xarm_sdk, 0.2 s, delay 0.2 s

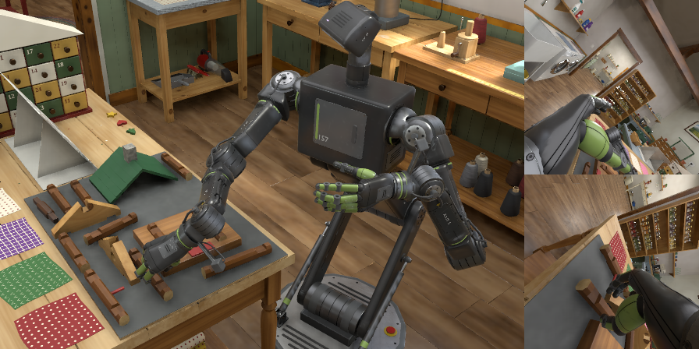R 659 -168 58, -16 -51 -84, 96 -28 -1, 38, tips 15 21 124, 24 73 125, 6 74 125, -10 40 66, -21 39 60. L 423 171 363, 23 -97 3, -97 -23 -4, 96, tips 15 12 123, 21 -106 124, 4 -106 125, -13 -107 122, -28 -104 102. Base. Camera 1354 708 1049, -66 -52 -54, -62 79 0
right.set_servo_cartesian([659.4, -167.5, 58.4, -179.3, 32.4, 74.2])
right.set_gripper_position(334)
right.move_thumb(14.7, 20.6, 124.3)
right.move_index(23.6, 72.8, 125.3)
right.move_middle(5.9, 73.7, 125.1)
right.move_ring(-10.1, 40.3, 66.3)
right.move_little(-21.4, 39.2, 59.7)
left.set_servo_cartesian([423.5, 171.0, 362.7, -56.1, -87.0, 159.5])
left.set_gripper_position(850)
left.move_thumb(15.0, 12.0, 123.1)
left.move_index(21.1, -105.6, 124.2)
left.move_middle(4.0, -106.2, 125.3)
left.move_ring(-12.6, -106.9, 121.5)
left.move_little(-28.2, -104.4, 102.2)
base.move(0.0, 0.0, 0.0)

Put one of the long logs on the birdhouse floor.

right.set_servo_cartesian([659.8, -168.9, 45.1, -180.1, 32.3, 73.8])
right.set_gripper_position(333)
right.move_thumb(14.4, 20.4, 124.3)
right.move_index(23.6, 72.1, 124.9)
right.move_middle(5.9, 73.9, 125.1)
right.move_ring(-10.2, 40.4, 65.5)
right.move_little(-20.6, 38.7, 59.8)
left.set_servo_cartesian([423.6, 171.1, 362.7, -56.9, -86.9, 160.3])
base.move(-0.1, -0.2, 0.0)
